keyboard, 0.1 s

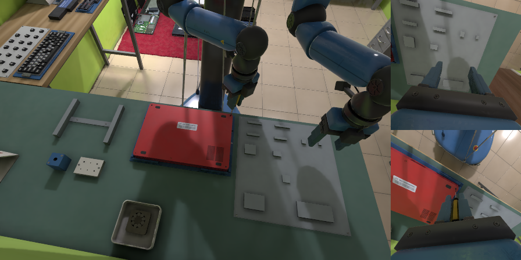R 138 532 426, 0 100 0, 85 0 53, 18. L 368 497 262, 0 100 0, 99 -1 -16, 63. Base. Camera 633, 1 86 52, 100 -2 0

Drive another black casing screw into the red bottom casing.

R> e12 x17
